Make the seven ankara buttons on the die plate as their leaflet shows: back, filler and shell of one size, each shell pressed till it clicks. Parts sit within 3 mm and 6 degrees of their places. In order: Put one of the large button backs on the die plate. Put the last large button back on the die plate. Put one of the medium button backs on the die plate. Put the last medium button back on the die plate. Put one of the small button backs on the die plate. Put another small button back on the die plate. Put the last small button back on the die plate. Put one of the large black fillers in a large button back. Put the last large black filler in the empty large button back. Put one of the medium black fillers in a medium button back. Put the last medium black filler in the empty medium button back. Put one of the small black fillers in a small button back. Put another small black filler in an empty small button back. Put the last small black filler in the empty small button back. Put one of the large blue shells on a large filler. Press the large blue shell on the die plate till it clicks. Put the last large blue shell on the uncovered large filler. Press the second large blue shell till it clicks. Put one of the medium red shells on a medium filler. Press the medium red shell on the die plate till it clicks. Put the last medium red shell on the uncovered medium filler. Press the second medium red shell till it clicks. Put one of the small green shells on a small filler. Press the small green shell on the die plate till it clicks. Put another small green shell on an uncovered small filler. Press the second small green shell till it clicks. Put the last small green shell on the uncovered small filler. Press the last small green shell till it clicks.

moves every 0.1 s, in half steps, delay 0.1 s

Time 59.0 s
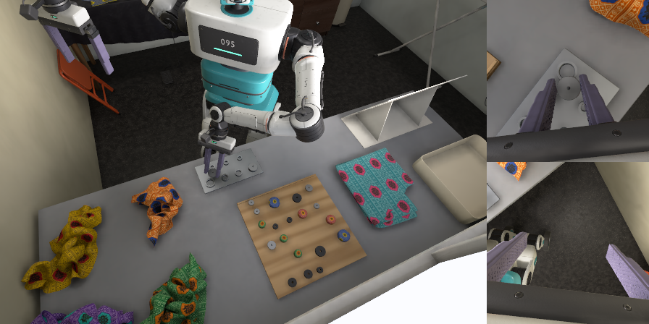C558 R388638416500600500406500534128e385584490 L476729371486591462407501536037e549639367

L495526482
L498524496
L500518500
L500514500
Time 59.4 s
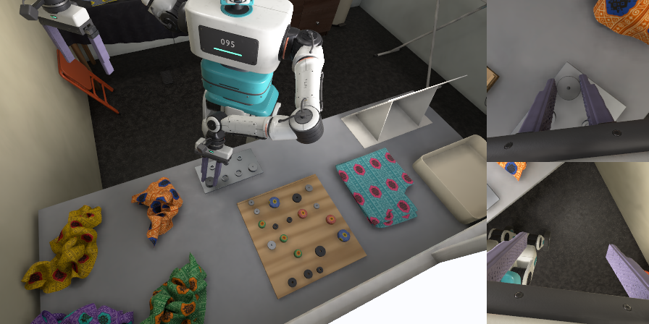C558 R388638416500600500406500534128e385584490 L475733367486591462407500536037e549642367

L500512500e498498500
Le498498500
hold
hold
